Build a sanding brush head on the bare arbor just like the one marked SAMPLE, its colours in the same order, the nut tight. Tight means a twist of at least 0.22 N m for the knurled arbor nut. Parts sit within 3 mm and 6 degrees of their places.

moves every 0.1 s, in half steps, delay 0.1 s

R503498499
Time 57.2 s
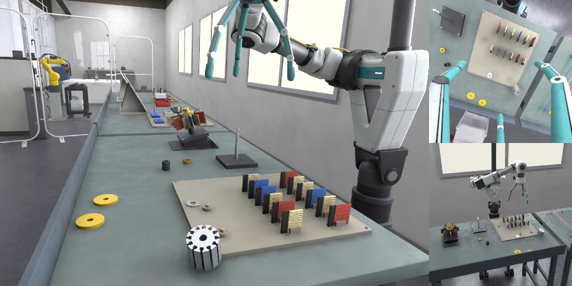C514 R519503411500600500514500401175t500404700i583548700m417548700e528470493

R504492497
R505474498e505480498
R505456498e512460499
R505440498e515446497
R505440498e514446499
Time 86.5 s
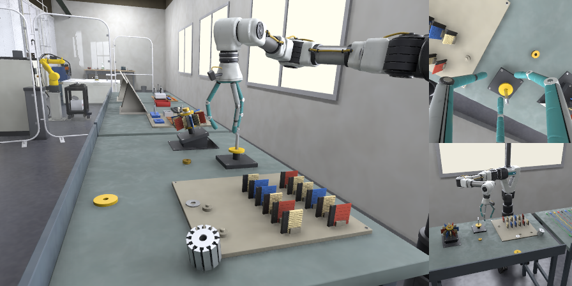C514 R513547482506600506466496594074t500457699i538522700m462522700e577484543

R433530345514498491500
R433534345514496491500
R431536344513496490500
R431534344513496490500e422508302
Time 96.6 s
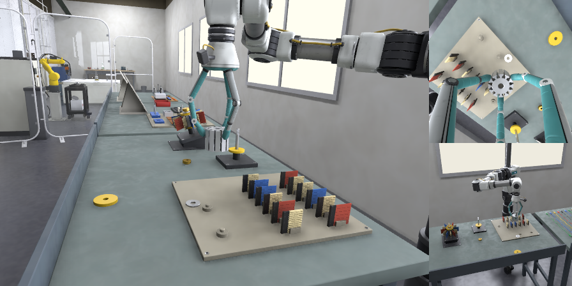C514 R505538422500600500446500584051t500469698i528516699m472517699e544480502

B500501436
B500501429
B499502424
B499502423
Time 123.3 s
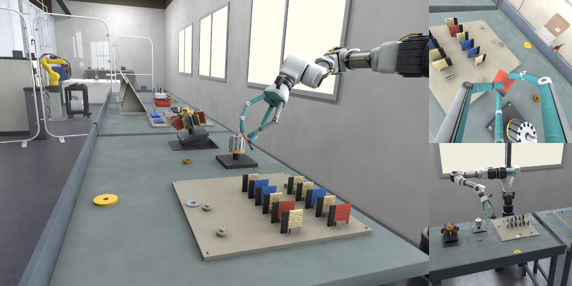C514 R530551469448571452430497571030t500503695i528511699m471511699e630489570

R475500453529460537500
R475500453530460535500
R473498452530460535500
R473498452530462535500
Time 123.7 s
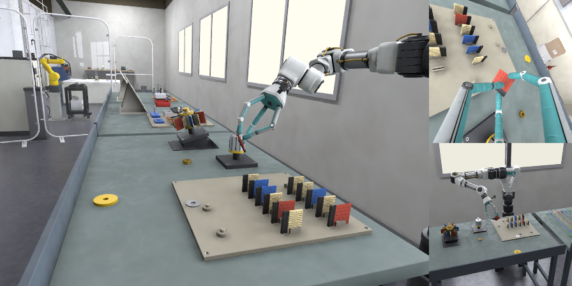C514 R526551462446568451419473552030t500503695i528511699m471511699e622490568

R472498454529462537500e455504481
R475500453530462538500e457500482
R475498453530462538500
R475498453531462536500
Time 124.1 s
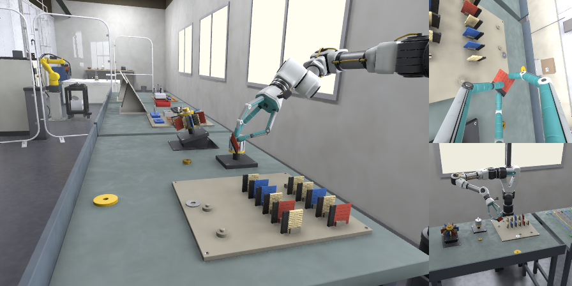C514 R521551455443565450418451529030t500503695i528511699m471511699e614491564

R474500455531464536500
R475500453531464536500
R474500455533464537500
R475498453533464537500
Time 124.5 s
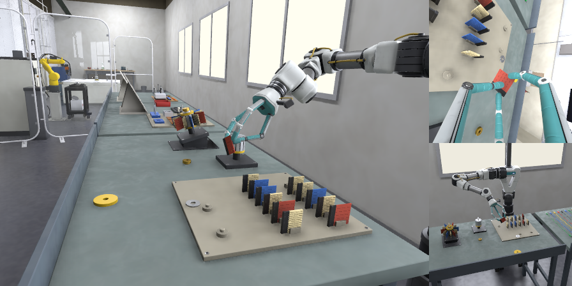C514 R516551448441563449426433504030t500503695i528511699m471511699e607491561

R475502453533464537500
R475512453533466537500
R477530457531468534500
R483560468523476527500
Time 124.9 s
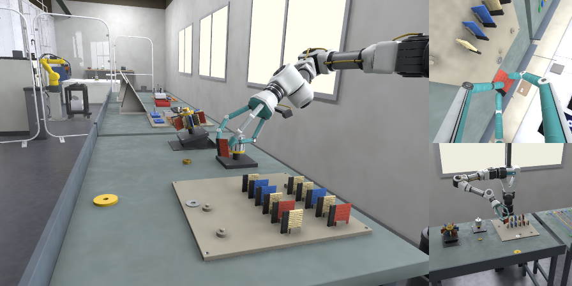C514 R512551441439560449442422478030t500503695i528511699m471511699e600492556

R489588479
R497598489e486546484
R502592494e491542487
R504564498
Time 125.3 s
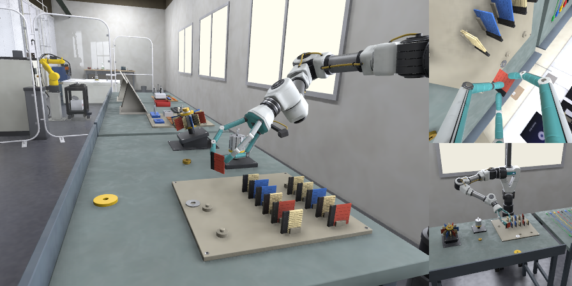C514 R509562437437558449454419465030t500503695i528511699m471511699e595497552

hold
hold
hold
hold
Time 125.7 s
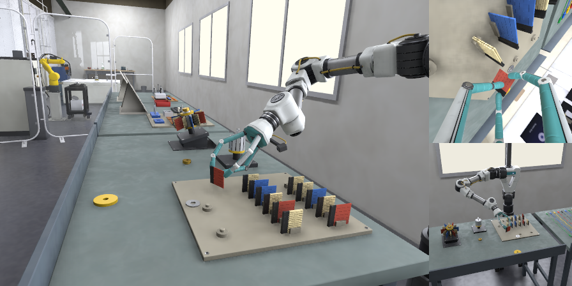C514 R509570437437558448454419464030t500503695i528511699m471511699e594501551

hold
hold
hold
R501498498502500501500
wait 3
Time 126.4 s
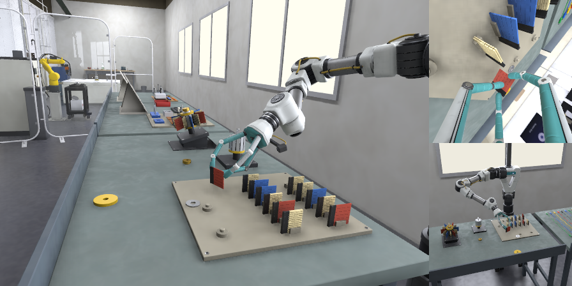C514 R509571437437558449454419464030t500503695i528511699m471511699e594501551

R504496498
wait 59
R501508498498502503500
R502516497496506507500
R502520497495506508500
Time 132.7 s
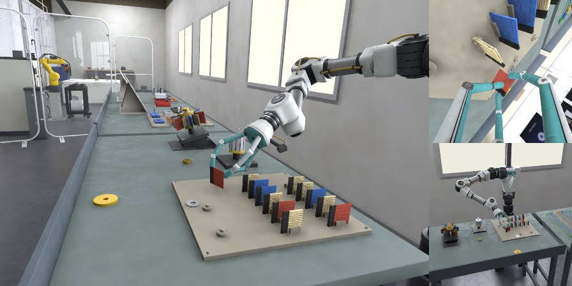C514 R509571437436558449455418465030t500503695i528511699m471511699e594501551

R502518497
R502514497
R502510497
R502506497
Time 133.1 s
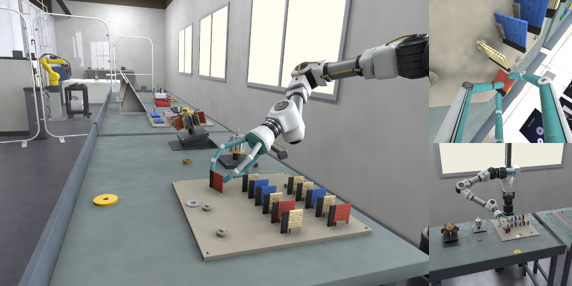C514 R509574437433555449456416467030t500503695i528511699m471511699e595505551

hold
hold
hold
Rt500499501i505503500m495503500
Ri507504501m493504501
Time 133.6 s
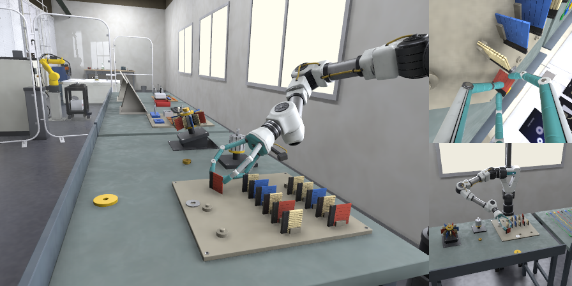C514 R509575437433554449457416467030t500503695i528511699m471512699e595506550

Rt500500501i508504501m492504501
Ri507505501m493505501
Ri504506500m495506500
Ri503506500m496506500
